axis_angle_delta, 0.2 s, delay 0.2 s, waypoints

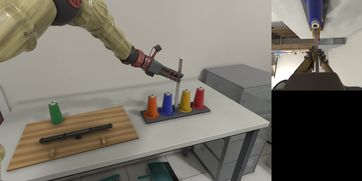R 522 -606 211, -3 -88 -47, 100 -3 -1, 11. Camera -155 -194 506, 87 -25 -43, -29 -96 -2

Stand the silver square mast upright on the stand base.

position: 0.0 -0.1 -0.9; rotation: -0.14 0.25 -0.96 0.5; gripper: 0.0
